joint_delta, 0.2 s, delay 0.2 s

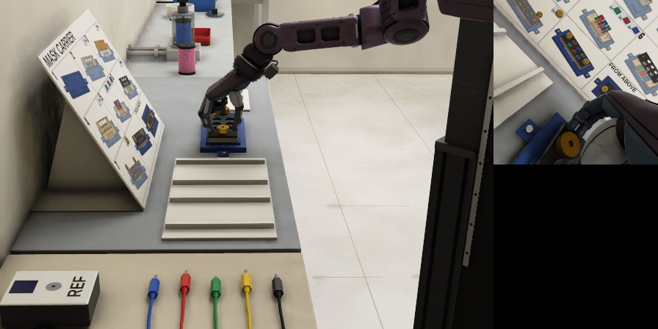R joints -46 15 58 99 54 -47 -15, 97 -529 47, 0 1 -100, 77 -64 -1, 35, tips 13 16 105, 20 63 105, 6 63 105, -8 34 55, -18 33 50. Torso joints 832. Base. Camera 1046 426 522, -67 -63 -38, -69 73 1

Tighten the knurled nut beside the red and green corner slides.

R451557475441699517268499t501500500i500501500m500500500r500500500l500501500 B500500500
